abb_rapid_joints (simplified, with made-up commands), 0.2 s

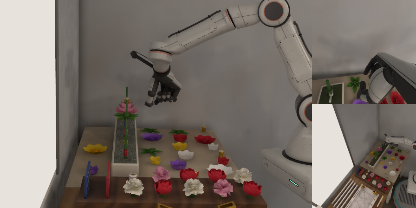R joints 32 22 98 -67 76 111, 485 -450 120, 19 -21 -96, -74 -67 0, 13, tips 24 42 155, 25 91 157, 9 62 105, -14 57 94, -31 55 85. Torso joints 430. Base. Camera 1029 1158 553, -32 -92 -24, -95 31 5
MoveAbsJ [32.3,21.9,97.6,-66.7,76.3,111.3], v10, fine, tool0;
g_MoveTo 13.2;
Set_thumb [24.1,41.9,154.6];
Set_index [24.8,91.1,157.0];
Set_middle [8.9,61.7,105.0];
Set_ring [-13.8,57.0,93.7];
Set_little [-30.5,55.4,84.6];
Set_torso [429.7];
Set_base [0.0,0.0,0.0];

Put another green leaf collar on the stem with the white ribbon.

MoveAbsJ [33.0,28.6,95.7,-67.6,75.0,120.0], v300, fine, tool0;
g_MoveTo 13.1;
Set_thumb [24.2,42.2,154.8];
Set_index [24.6,91.1,157.1];
Set_middle [8.3,61.7,104.9];
Set_little [-30.1,55.4,84.4];
Set_base [-0.2,0.0,0.0];
